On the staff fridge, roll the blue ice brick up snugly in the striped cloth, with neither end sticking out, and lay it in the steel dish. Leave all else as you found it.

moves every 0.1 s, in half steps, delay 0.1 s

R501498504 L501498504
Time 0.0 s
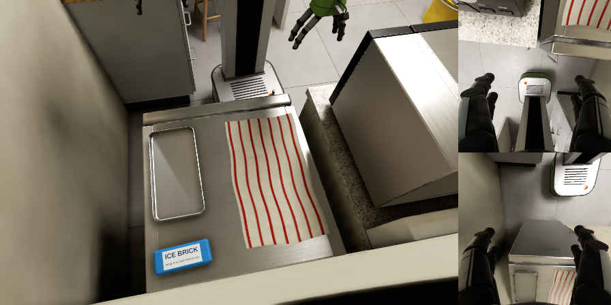C564 R441625447500600500597500525126t518426647i518574647m482574647r482426647e478590508 L563634420500600500403500475126t518574647i518426647m482426647r482574647e573587495

B502498500
B509493500
R500500500 L500500500 B518486500
L498502494 B526480500
B534473500
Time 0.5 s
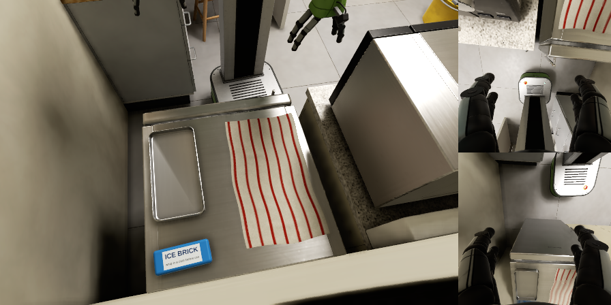C564 R439624443500600499597500525126t518426647i518574647m482574647r482426647e476590504 L561633415500600500403500475126t518574647i518426647m482426647r482574647e571587490

B541468500
B547464500
B550461499
B552459499
R501498504 B553458500
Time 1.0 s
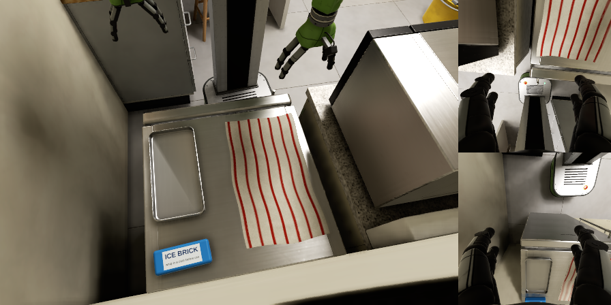C564 R426625414500600500597500525126t518426647i518574647m482574647r482426647e465590478 L549634386500600500403500475126t518574647i518426647m482426647r482574647e560587464

B553459500
B551460500
B547463500
B542467500
B536472500
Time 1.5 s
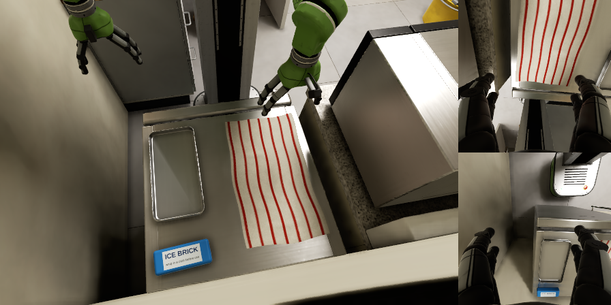C564 R412625382500600500597500525126t518426647i518574647m482574647r482426647e451590447 L535634355500600500403500475126t518574647i518426647m482426647r482574647e546587433

B528478500
B520485500
B511491500
hold
hold
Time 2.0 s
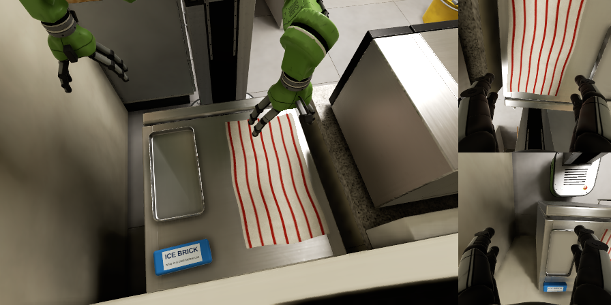C564 R406625369500600500597500525126t518426647i518574647m482574647r482426647e445590431 L529634341500600500403500475126t518574647i518426647m482426647r482574647e539587418

hold
hold
hold
hold
hold
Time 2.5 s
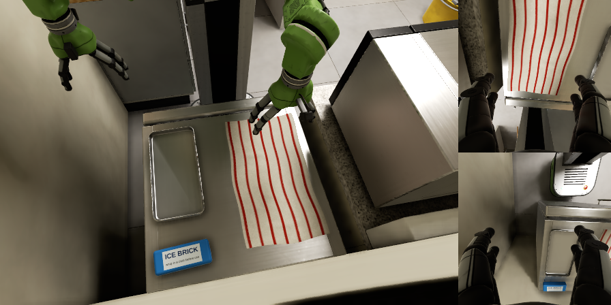C564 R407625370500600500597500525126t518426647i518574647m482574647r482426647e444590431 L529634342500600500403500475126t518574647i518426647m482426647r482574647e539587417

hold
hold
E501501
E516510
E544528
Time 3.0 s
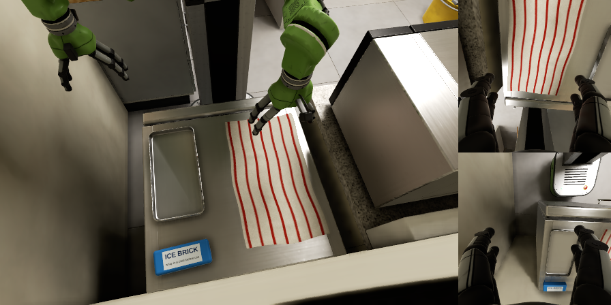C564 R406625370500600500597500525126t518426647i518574647m482574647r482426647e444590431 L529634342500600500403500475126t518574647i518426647m482426647r482574647e539587417

E572545
E585554
E575547
E548531
hold
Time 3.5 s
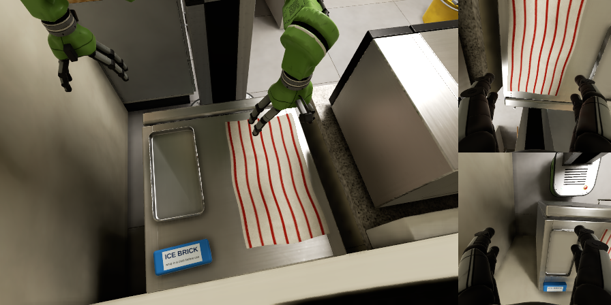C564 R406625369500600500597500525126t518426647i518574647m482574647r482426647e444590431 L529634342500600500403500475126t518574647i518426647m482426647r482574647e539587417

hold
hold
hold
hold
hold
R512494485498500500500 L507494511498500500500t500496500i500504500m500504500r500496500
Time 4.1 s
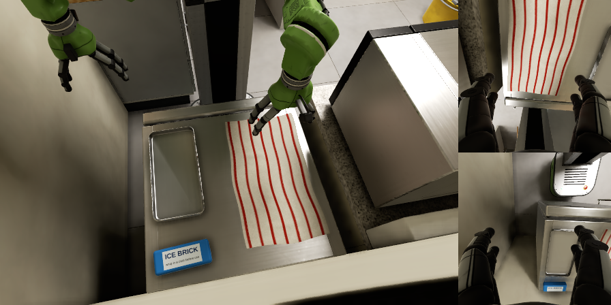C564 R406625369500600500597500525126t518426647i518574647m482574647r482426647e444590431 L529634342500600500403500475126t518574647i518426647m482426647r482574647e539587417

R524488464496500500500 L512488519494502499500t500490500i500510500m500510500r500490500
R538482441494500499500 L518482526492502499500t500488500i500512500m500512500r500488500
R547478426490500499500 L521478528490502497500t500490500i500511500m500511500r500489500
R553476415488500497500 L525476535488502497500t500493500i500511500m500511500r500489500
R555474411488502497500e494492441 L528474539486502497500t500495500i500511500m500511500r500489500
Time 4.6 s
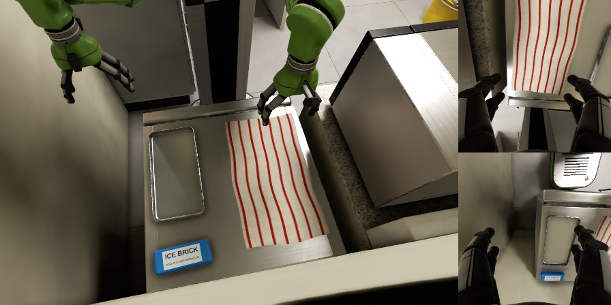C564 R415622355501600495597500525126t518426647i518574647m482574647r482426647e443590424 L533630347501600493403500477105t518561647i518440647m482440647r482560647e540589424

R555474409490502497500e498482443 L530470543486502497500t500495500i500511500m500511500r500489500
R555474411488500497500e502480442 L532466545486502497500t500494500i500511500m500511500r500489500
R555474411486500497500e504486440 L532468547486502497500t500493500i500511500m500511500r500489500
R555472411486502497500e506486438 L532468547486504497500t500492500i500511500m500511500r500489500
R555472409488502499500 L534468546486504497500t500491500i500512500m500512500r500488500
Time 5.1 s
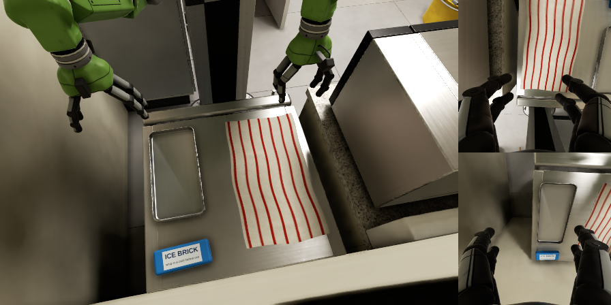C564 R429616330503599487597500524126t518426647i518574647m482574647r482426647e442586409 L540622358504598479402499479079t518551647i518456647m482456647r482544647e543592440

R555472409486500499500 L534468546486502497500t500491500i500512500m500512500r500488500
R555474409486500497500 L532468545486502497500t500491500i500505500m500505500r500495500
R555474409486500497500 L532468545484502496500t500491500i500505500m500505500r500495500
R553474409486502497500 L532470545484504496500t500489500
R553474411486502497500 L532470545486504497500t500493499i500514497m500514497r500486497
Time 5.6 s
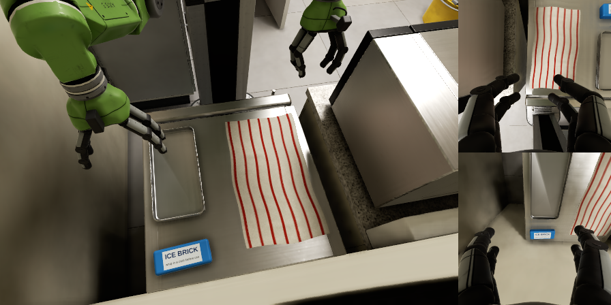C564 R442610308505598480597500524126t518426647i518574647m482574647r482426647e445582390 L548614368505594466402499481055t518539647i518467647m482467647r482533647e545594456

R555472411488500499500 L530470545488502497500t500499500i500502500m500502500r500498500
R553472411486500499500 L528472541488502497500t500497499i500503499m500503499r500497499
R553474413486502497500 L525478535488502497500t500498500i500495501m500495501r500505501
R548478420488502497500 L521482528490502497500
R538480437490500497500 L516486524494500497500
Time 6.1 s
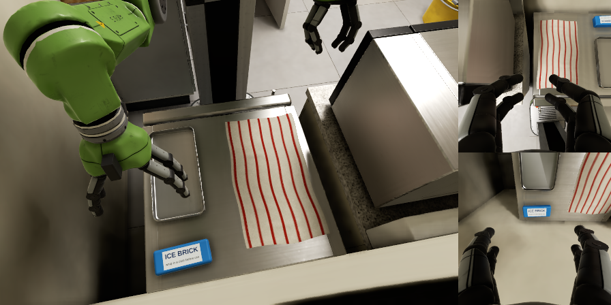C564 R458603281507595471597500522126t518426647i518574647m482574647r482426647e451573373 L556605379507588453401499485042t518530646i518473646m482473646r482527646e544596469

R524486458490500499500e508484483 L510488519496500500500e497508510
R512492479 L505492513498500500500i500499500m500499500r500501500
L501496506
hold
hold
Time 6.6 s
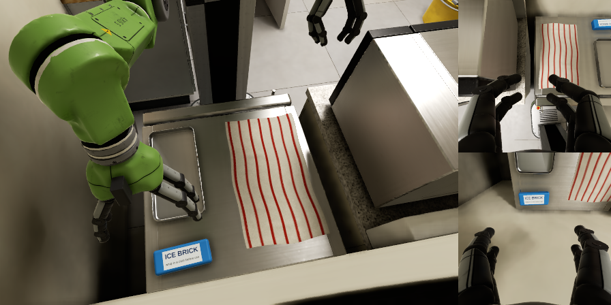C564 R463601273507594467597501522126t518426647i518574647m482574647r482426647e454567367 L558603382507587451401500485044t518530646i518470647m482470647r482530647e543597472

hold
hold
R500496504
hold
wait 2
R500500504 L500502502
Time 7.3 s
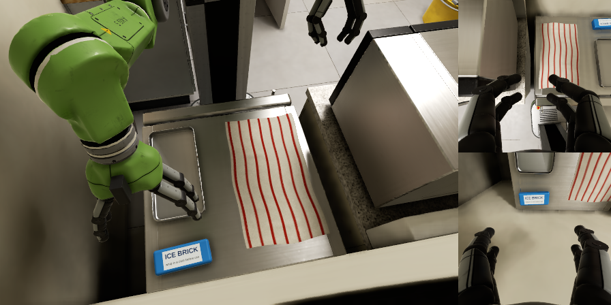C564 R463601273507594466597501522126t518426647i518574647m482574647r482426647e454568367 L558603382507587451401500485044t518530646i518470647m482470647r482530647e543597472

R500508504 L500508502
R500518502e500518498 L500518502e500524498
R500530502e500530496 L502530502e500536496
R502540502e500540496 L502540502e500544496
R502544502e500546498 L500546502e500548500
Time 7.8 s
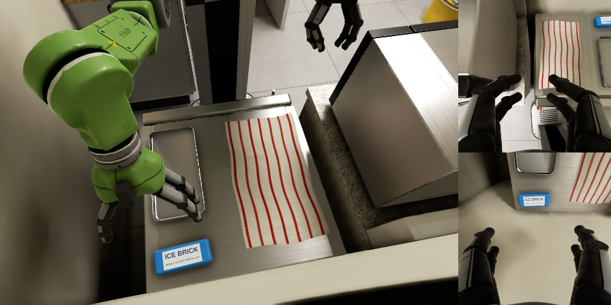C564 R463606273507594466597501522126t518426647i518574647m482574647r482426647e454572367 L558609381507587451401500485044t518530646i518470647m482470647r482530647e543601472

R500554504e500552500 L500554504e500554502
R500554504e500550500 L500556504e500554504
R500548504e500546498 L500548504e500548500
R500544504e500544498 L500544502e500546500
R500544502e500544498 L500546502e500546498
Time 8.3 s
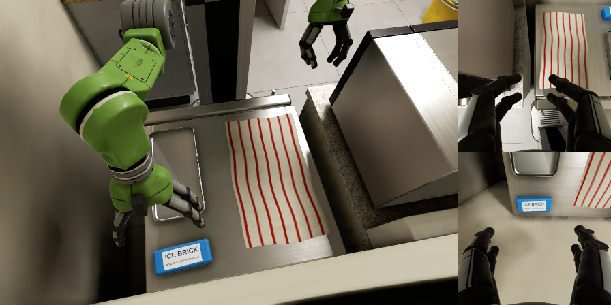C564 R463620273507594466597500522126t518426647i518574647m482574647r482426647e454585367 L558622382507587451401500485044t518530646i518470647m482470647r482530647e543614473

R500544502e500544496 L502546502e500546498
R502544502e500544498 L502544502e500546498
R502542502e500544498 L500542502e500546498
R500542504e500544498 L500542502e500546498
R500540504e500542498 L500542502e500546498
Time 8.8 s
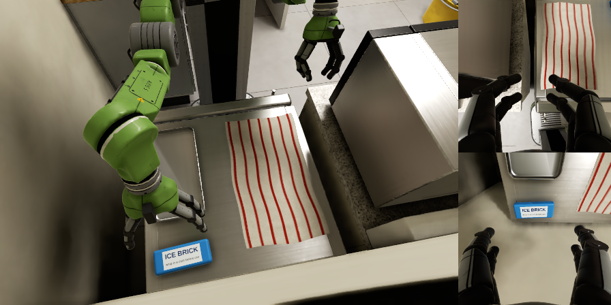C564 R463632273507594466597500522126t518426647i518574647m482574647r482426647e454597367 L558635382507587451401500485044t518530646i518470647m482470647r482530647e543626473

R500540502e500540498 L500542502e500544500
R500540502e500540498 L500542502e500542500
R500538502e500540498 L500540502e500542498
R500538504e500540498 L502540502e500542498
R502538504e500538498 L502538502e500542498
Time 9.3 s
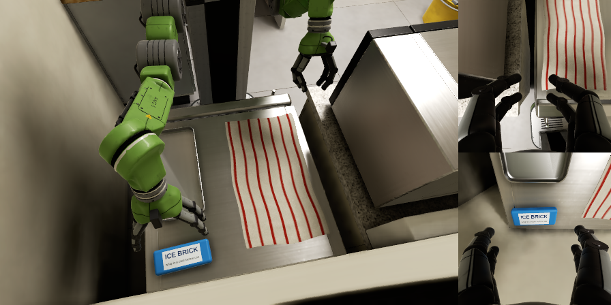C564 R463644273507594466597501522126t518426647i518574647m482574647r482426647e454609367 L558646381507587451401500485044t518530646i518470647m482470647r482530647e543638473

R502536502e500538498 L500538504e500540500
R500538502e500538496 L500538504e500542500
R500536502e500538496 L500536502e500540496
R500526502e500532496 L500528500e501534494
R500514502e500520496 L500516502e501522494
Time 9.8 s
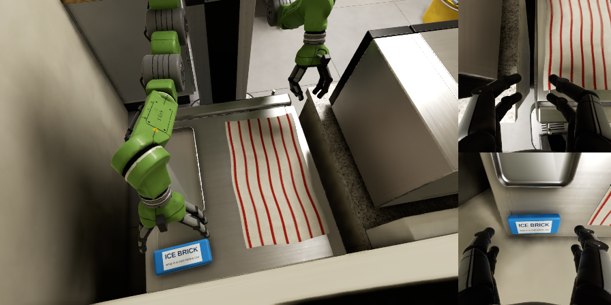C564 R463653273507594466597501522126t518426647i518574647m482574647r482426647e454619367 L558655382508587451401500485044t518530646i518470647m482470647r482530647e543649473

hold
hold
hold
hold
hold
hold
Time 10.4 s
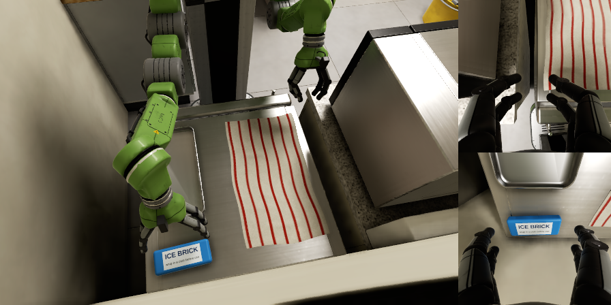C564 R463655273507594466597501522126t518426647i518574647m482574647r482426647e454622367 L558657382507587451401500485044t518530646i518470647m482470647r482530647e543651472

Rt500494497i500506497m500506497r500494497
Rt500485491i500516492m500516492r500484492 L500500502
Rt500478485i500524486m500524486r500476486
Rt500479484i500523485m500523485r500477485
Ri500515488m500515488r500485488
Rt500494494
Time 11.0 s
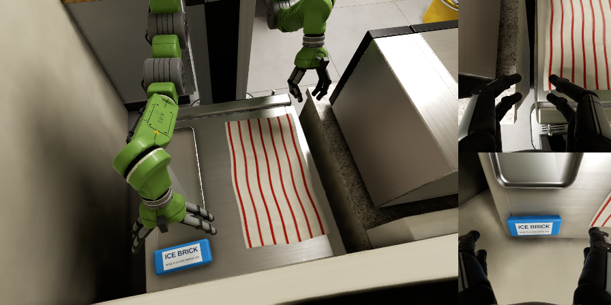C564 R463655273507594466597501522126t518405633i518595635m482595635r482405635e454622367 L558658382507587451401500485044t518530646i518470647m482470647r482530647e543651472

Ri500503497m500503497r500497497
hold
R502502500t500503503i500496503m500496503r500504503
R503516492t500505504i500493504m500493504r500507504
R504532480502500500500t500505504i500494504m500494504r500506504
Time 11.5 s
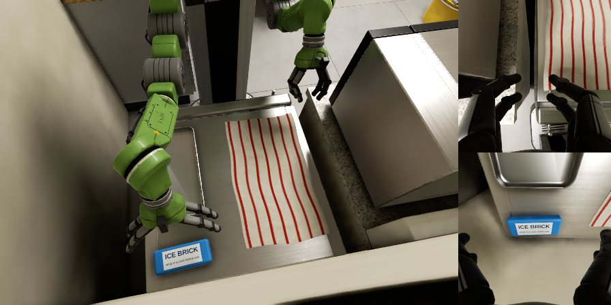C564 R463655273507594466598501522126t518400628i518602629m482602629r482398629e454622367 L558658382507587451401500485044t518530646i518470647m482470647r482530647e543651472

R505550468t500504504i500495503m500495503r500505503
R506558462502498498500t500505505i500495503m500495503r500505503
R505552468t500503502
R502534478t500514507i500479510m500479510r500521510
R503514492t500504502i500498501m500498501r500502501
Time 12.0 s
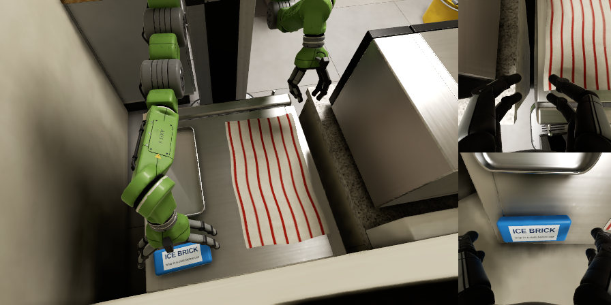C564 R464668265508595469597499523126t518407635i518592635m482592635r482408635e454617361 L558658381507587451401500485044t518530646i518470647m482470647r482530647e543651472

Rt500499500i500502499m500502499r500498499
hold
hold
R500516500
R502530496
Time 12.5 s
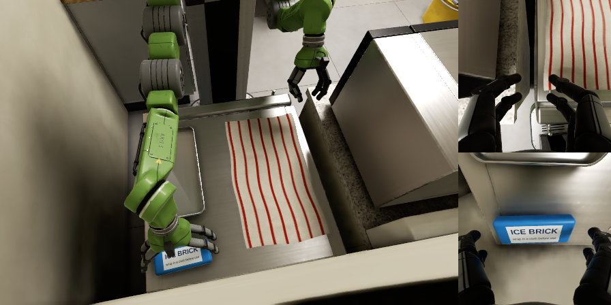C564 R464670263508594468597499523126t518409636i518590636m482590636r482410636e454617360 L558658382507587451401500485044t518530646i518470647m482470647r482530647e543651472

R502534496
R502526498
R502516502
hold
hold
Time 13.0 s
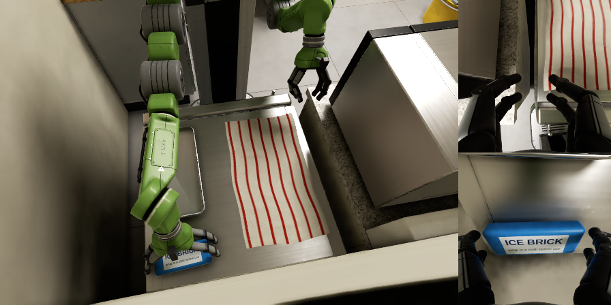C564 R465677262508594468597499523126t518409636i518590636m482590636r482410636e455617359 L558658382507587451401500485044t518530646i518470647m482470647r482530647e543651472

Rt500504502i500497502m500497502r500503502
Rt500509506i500491506m500491506r500509506
Rt500512508i500488508m500488508r500512508
Rt500510507i500488508m500488508r500512508
Rt500502501i500493503m500494503r500506503
Rt500515505i500472508m500475507r500525507
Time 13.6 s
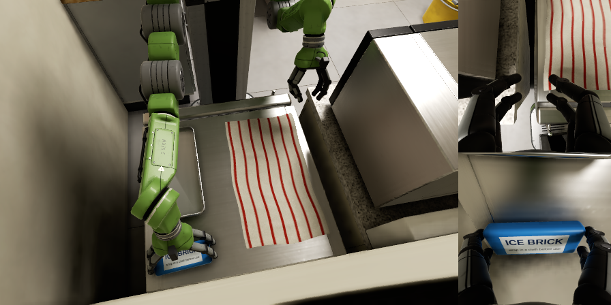C564 R465677262508594468597499523126t518417641i518584641m482582642r482418642e455617359 L558658382507587451401500485044t518530646i518470647m482470647r482530647e543651472

Rt500530508i500451509m500454508r500546508
Rt500535508i500445507m500447506r500554507
Ri500447507r500554507
Rr500554507
Rm500448506
Ri500449507
hold
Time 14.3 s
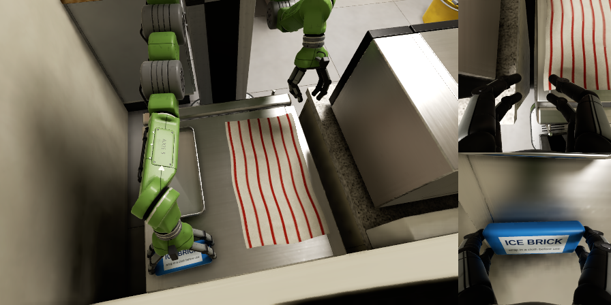C564 R465677262508594468597499523126t518419641i518579642m482579643r482419642e455617360 L558658382507587451401500485044t518530646i518470647m482470647r482530647e543651472

R500496504
R500478504
R503458506
R522436524
R541434552
R559454572
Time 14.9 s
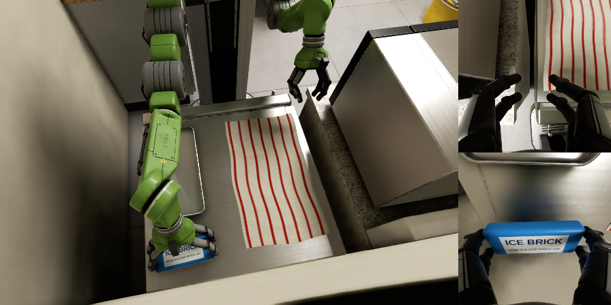C564 R468668265508594468597499523126t518419641i518580642m482579643r482419642e455618361 L558658381507587451401500485044t518530646i518470647m482470647r482530647e543651472

R572480581502502500500
R576498586
R576500586502504500500
R576500586
R578500588502504500500
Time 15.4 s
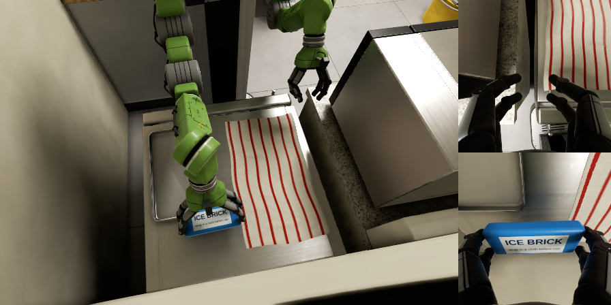C564 R486665287507594468598500521126t518419641i518580642m482579643r482419642e463633375 L558658382507587451401500485044t518530646i518470647m482470647r482530647e543651472

R576500588
R576500586502502500500
R576500586502504500500
R576502588
R576502588500502500500
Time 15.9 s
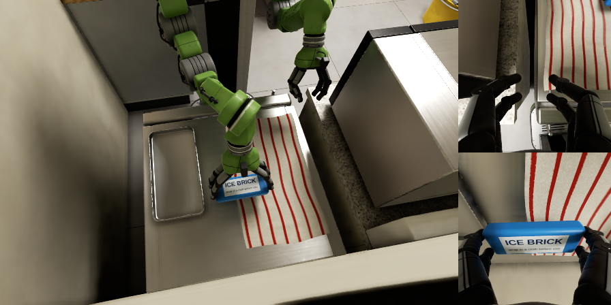C564 R506666309506594468598500517126t518419641i518580642m482579643r482420642e472641390 L558658382507587451401500485044t518530646i518470647m482470647r482530647e543651472

R574500586500502500500
R570502581502504500500
R563510575
R547524555
R529540535t500526508i500462509m500461508r500540509
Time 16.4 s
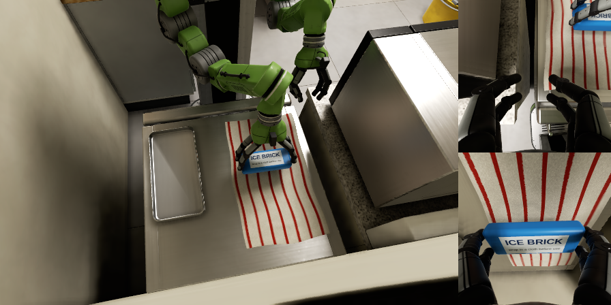C564 R524668330505594468599500515126t518419641i518580642m482579643r482420642e478646402 L558658382507587451401500485044t518530646i518470647m482470647r482530647e543651472

R516544520500500498500t500508504i500487505m500487505r500513505
R505540511t500499500i500501500m500501500r500499500
R501522506t500499499m500501499r500499499
Rt500499499i500501499m500502499r500499499
Rt500499499i500501499m500502499r500499499
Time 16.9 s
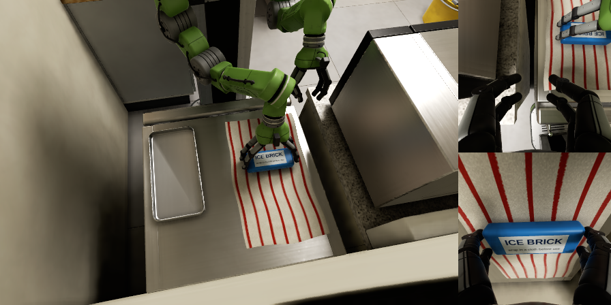C564 R527677334505594468599499515126t518416640i518583641m482581642r482417641e478651406 L558658382507587451401500485044t518530646i518470647m482470647r482530647e543651472

Rt500494496i500506496m500506496r500495496
Rt500493495i500509494m500507495r500493494
Rt500495497i500508495m500505497r500494496
Rt500499500i500504498r500498499
R498496502t500501502i500500501
R498480504i500497502
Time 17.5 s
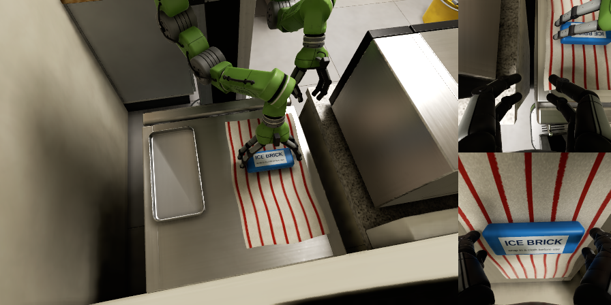C564 R527677334505595468599500515126t518409635i518592635m482588638r482410636e478651406 L558658382507587451401500485044t518530646i518470647m482470647r482530647e543651472

R497462510t500503502m500496502r500502501
R493448525t500509505i500493505m500491506r500507505
R488446541t500514509i500489508m500487508r500511508
R482460544498500500500t500511507i500489507m500489507r500510507
R476480540496500500500t500509505i500488507m500488504r500511506
